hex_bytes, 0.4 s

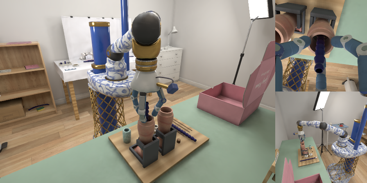R 28 257 397, 2 100 1, -97 2 -25, 38, tips 0 -28 147, 23 14 147, -23 14 147. Base. Camera 468, 0 41 91, 100 0 0

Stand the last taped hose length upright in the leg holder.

7FE7DF6E4800800800BAA80080080080F805800800800800800800800
